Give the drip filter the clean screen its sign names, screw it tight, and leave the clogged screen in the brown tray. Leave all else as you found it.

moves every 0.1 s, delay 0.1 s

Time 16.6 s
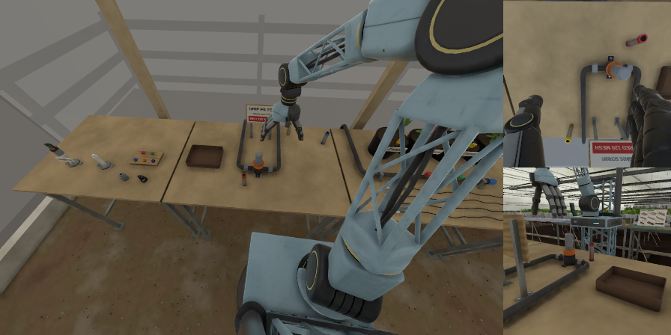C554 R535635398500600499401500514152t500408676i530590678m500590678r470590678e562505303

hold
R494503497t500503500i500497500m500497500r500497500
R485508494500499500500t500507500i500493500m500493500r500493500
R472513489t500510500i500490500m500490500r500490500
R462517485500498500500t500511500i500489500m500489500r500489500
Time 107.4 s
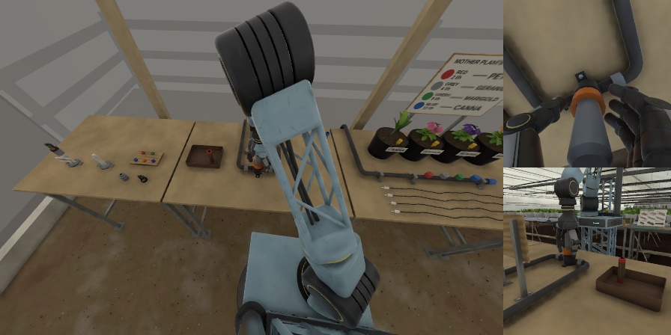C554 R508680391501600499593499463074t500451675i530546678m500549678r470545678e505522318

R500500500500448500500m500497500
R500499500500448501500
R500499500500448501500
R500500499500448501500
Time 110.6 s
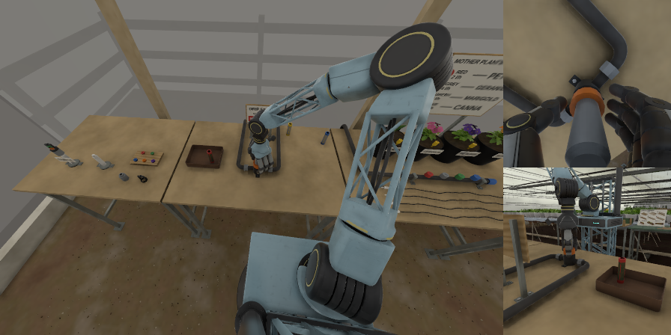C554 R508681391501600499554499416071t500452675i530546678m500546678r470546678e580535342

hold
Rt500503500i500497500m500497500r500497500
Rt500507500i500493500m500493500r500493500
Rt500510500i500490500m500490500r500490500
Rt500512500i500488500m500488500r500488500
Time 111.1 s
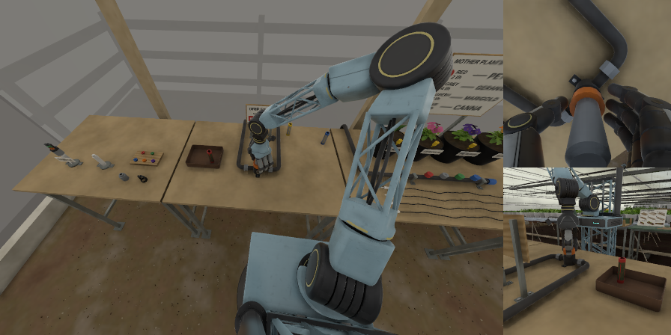C554 R508681391501600499554499416061t500457676i530541678m500541678r470541678e580535342

Rt500512500i500488500m500488500r500488500
Rt500507500i500488500m500500499r500488500
Rt500509498i500498499m500495498r500498499
Rt500519495i500496498m500488497r500496498
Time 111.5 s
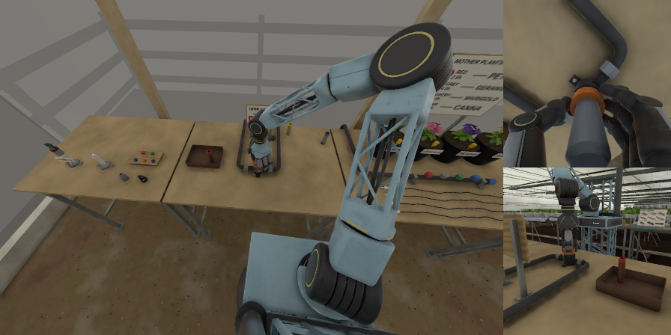C554 R508681391501600499554499416053t500462676i530528678m500539678r470528678e580535342

Rt500527491i500493497m500483497r500494497
Rm500483496
R501500499500506500500t500528491i500491498m500478496r500491498
R501499499500516500500m500476495r500493499
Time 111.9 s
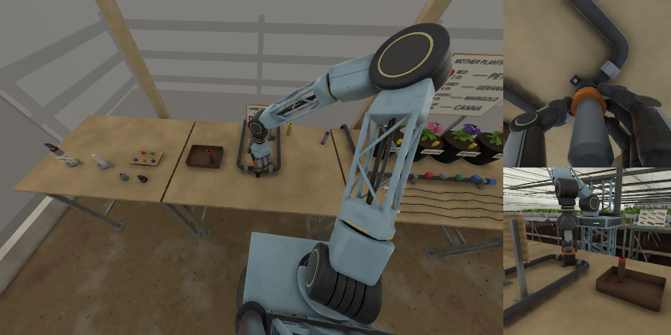C554 R508681391500600499551499414051t500465675i530525676m500539678r470524676e579535342

R501499499500529500500r500494499
R501500500500541500500
R501500500500548500500r500496499
R501499499500551500500
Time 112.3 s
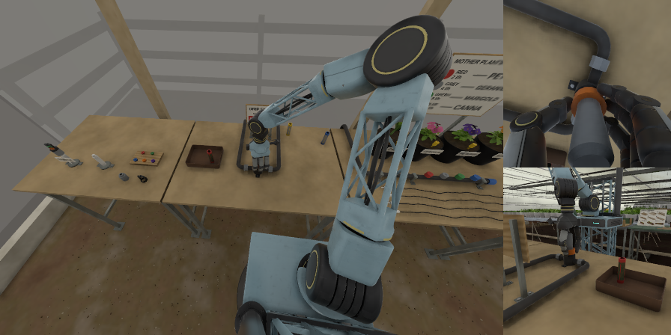C554 R508681392500600498501498400050t500465675i530525676m500539678r470523676e572531339

R501500499500551499500
R501500498500552499500
R500499498501552499500
R500499498501552500500
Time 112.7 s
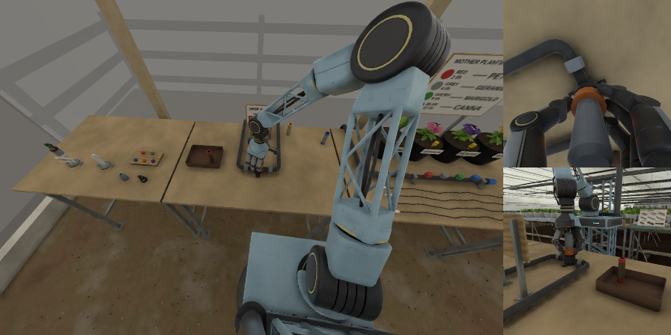C554 R509681391500600499432499426050t500465675i530525676m500539678r470523676e561525335

R500500498500552500500
R500500498500553500500
R499499498500554499500
R498499498500554499500
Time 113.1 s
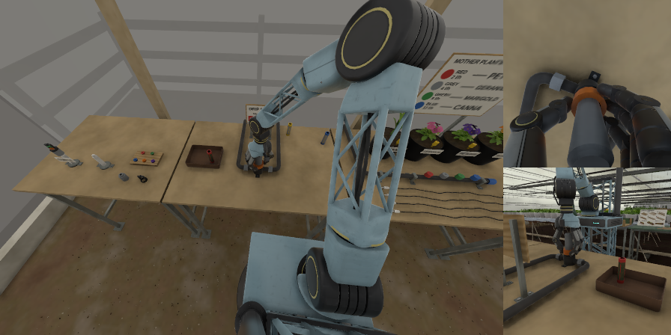C554 R509681391500600499400500494050t500465675i530525676m500539678r470523676e551522332

R498500498500554499500
R498499499500554500500
R498499499500554500500
R497499499499555500500
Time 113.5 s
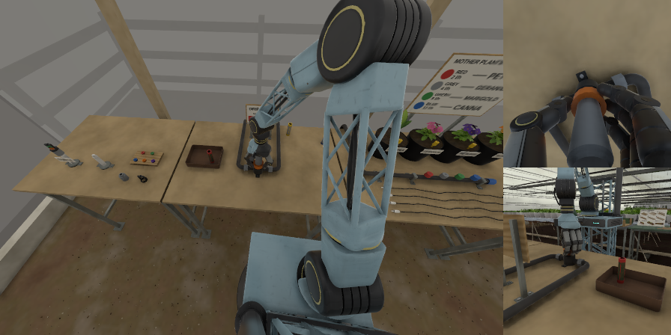C554 R509681391500600500425500566050t500465675i530525676m500539678r470523676e541519328

R497499500499555499500
R497500500500554499500
R497499500500554499500
R497499501500555500500
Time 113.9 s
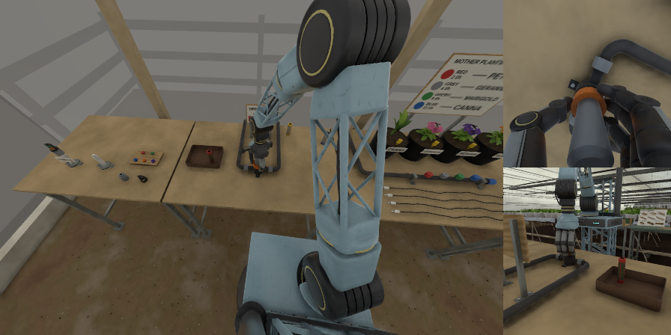C554 R509681390500600499494501600050t500465675i530525676m500539678r470523676e531519325

R497500501500555500500
R498499501500554500500
R498499502499554500500
R498500502499554500500
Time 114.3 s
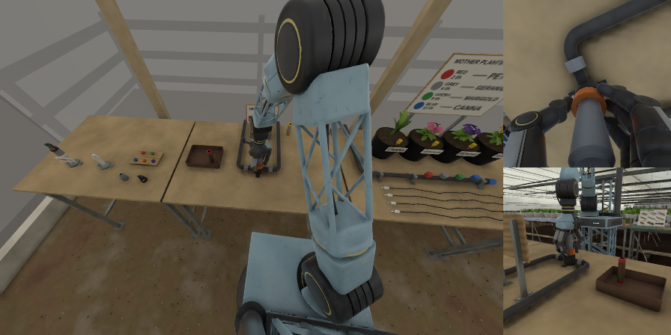C554 R508681390500600499567500575050t500465675i530525676m500539678r470523676e521519322

R498500502500553500500
R499499502500547500500
R499499502500539500500
R500499502500530500500
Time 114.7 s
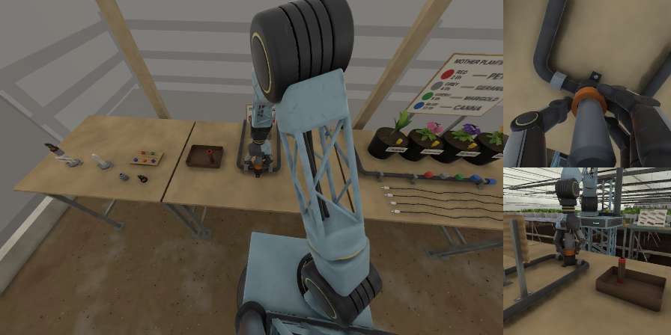C554 R508681391501600499599499516050t500465675i530525676m500539678r470523676e512521320

R500499502500522501500
R500499502500516501500
R500499501500512500500
R500499501500507500500
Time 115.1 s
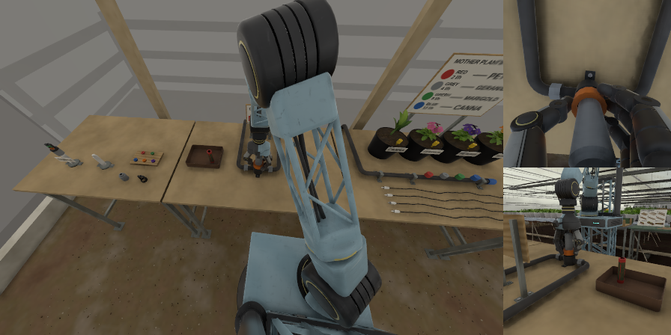C554 R508681391501600499600499490050t500465675i530525677m500539679r470524676e508522319

hold
R501499501
hold
R501499501500502501500
R501499501500509501500
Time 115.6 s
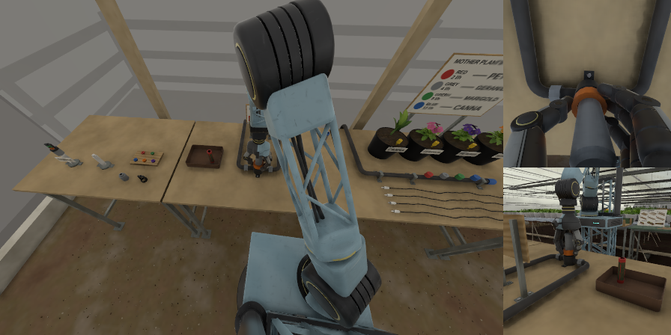C554 R508681391501600499599499488050t500466675i530525677m500539679r470524676e508522319

R501499501501519501500
R501499502501532500500
R501499502500540500500
R501499501500539500500
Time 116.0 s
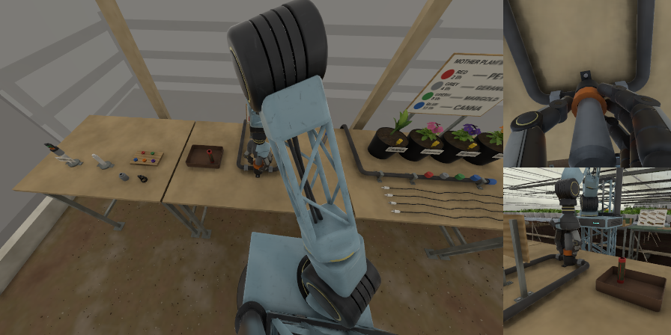C554 R508681391501600499590499456050t500466675i530525677m500539679r470524676e503523318

R501499501500533501500
R501499501501525501500
R501499500501519500500
R501499500500515500500m500474494r500493498
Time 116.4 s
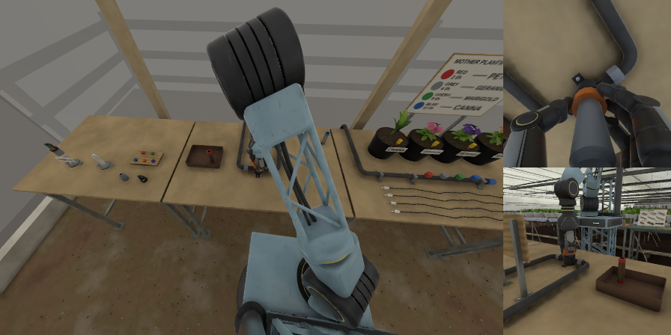C554 R508681392500600499564499423051t500466675i530524676m500540679r470525676e498525316

R501499500500513500500
hold
Ri500497498m500473493
hold
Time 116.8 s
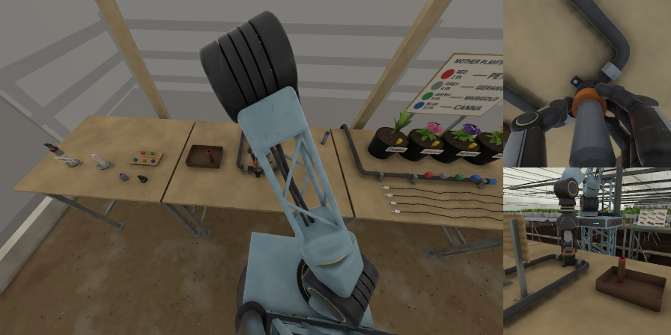C554 R508681392501600499554499416051t500466675i530522676m500540679r470526677e497525316

hold
Rt500513497i500498500m500486498r500496499
Rt500501500i500500501m500499500r500499500
Rt500499500m500501500r500501500
Ri500501500
Rt500500499i500501500m500501500r500501500
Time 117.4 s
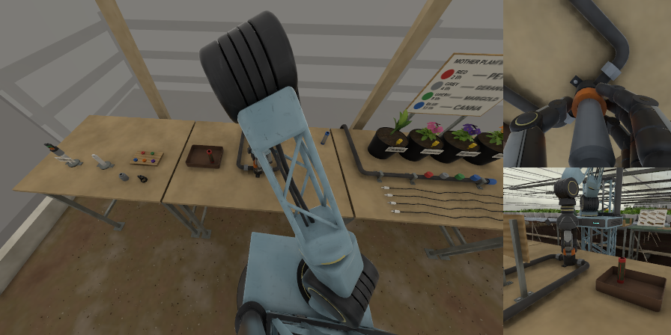C554 R508681392500600499553499415055t500463676i530523677m500542679r470527677e497525316

R499500499500501500500t500500499i500502500r500501500
Rt500496500i500507500m500505500r500506500
Rt500491500i500517500m500507499r500515500
Rt500487500i500523501m500509499r500518501
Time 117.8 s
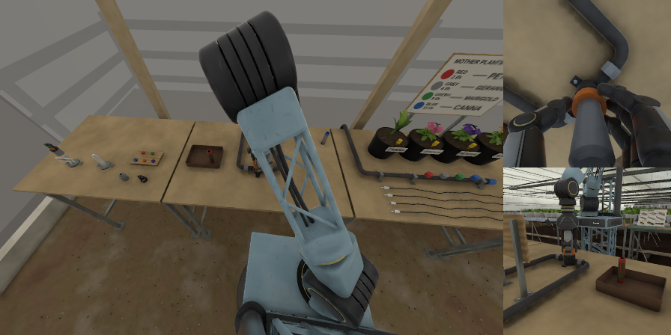C554 R508681392500600499552499415062t500460676i530530677m500546679r470533677e497525316

Rt500487500i500523501m500510499r500516501
R501500500t500488501i500516501m500510500r500513501
Rt500492500r500509500
hold
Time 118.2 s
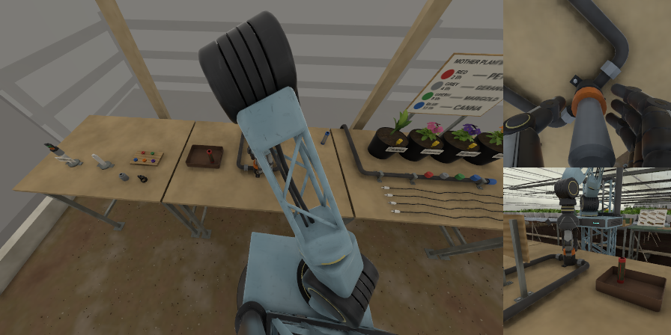C554 R508681392500600499552499415086t500447676i530552678m500557679r470550678e497525316

Ri500501500m500500499
R500494500t500499500m500498499
R500483500m500497500
R500468500
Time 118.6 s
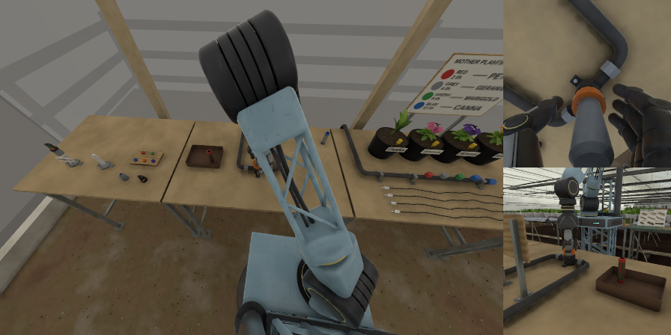C554 R508678392501600499552499415088t500445676i530553678m500556678r470553678e497524314

R500455500m500497500
R500448500
R501446500
R501446501
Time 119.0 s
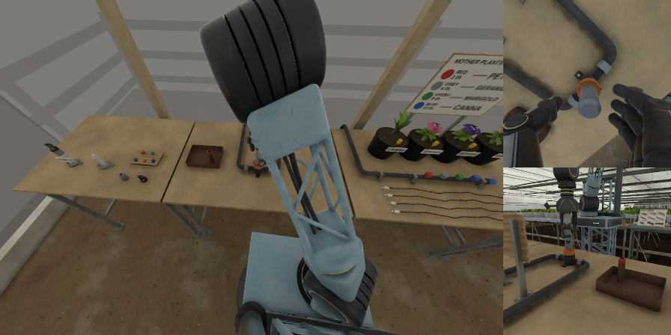C554 R508657392500600500552500415085t500445676i530553678m500553678r470553678e502515303

R500448501
R500456500
R500467500
R500480500
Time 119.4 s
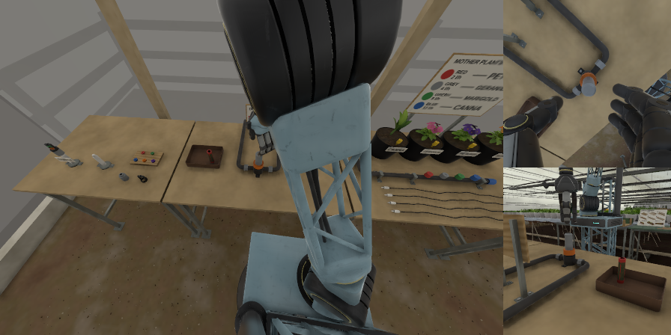C554 R508639392500600500552500415085t500445676i530553678m500553678r470553678e508509294

hold
hold
hold
hold
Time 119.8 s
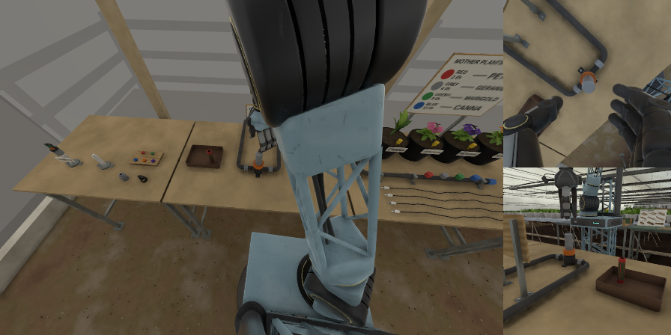C554 R508637392500600499552499415085t500445676i530553678m500553678r470553678e509509293

hold
hold
hold
hold
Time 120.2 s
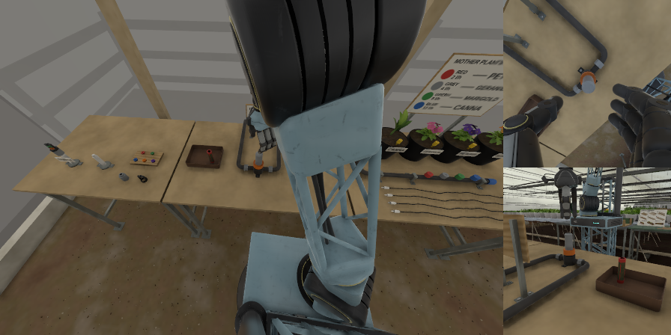C554 R508637392500600499552499415085t500445676i530553678m500553678r470553678e509509293

hold
hold
hold
hold
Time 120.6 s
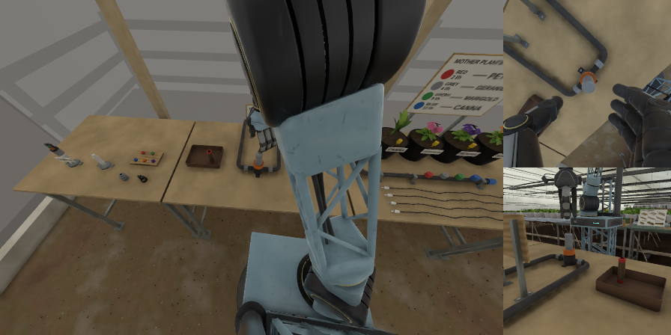C554 R508637392500600499552499415085t500445676i530553678m500553678r470553678e509509293

done
